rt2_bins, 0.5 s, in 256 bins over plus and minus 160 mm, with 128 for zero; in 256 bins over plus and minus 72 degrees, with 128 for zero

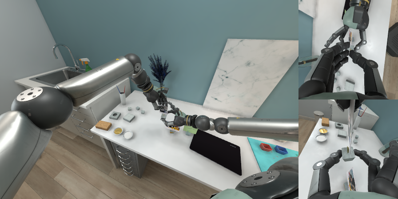R 546 -302 180, 79 49 -36, 60 -72 35, 23, tips 0 -22 144, 23 98 132, 0 19 146, -23 99 132. L 539 -274 281, -9 -54 -84, -67 66 -35, 0, tips 0 10 144, 23 -3 146, 0 -3 146, -23 -3 146. Camera 137 -35 651, 76 -30 -57, -36 -93 0

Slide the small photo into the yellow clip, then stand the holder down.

0 128 128 128 128 128 128 237 128 128 128 128 128 128 128 128 128 128 128 128 127 129 123 127 128 128 255 128 128 128 128 128 128 128 128 128 128 128 128
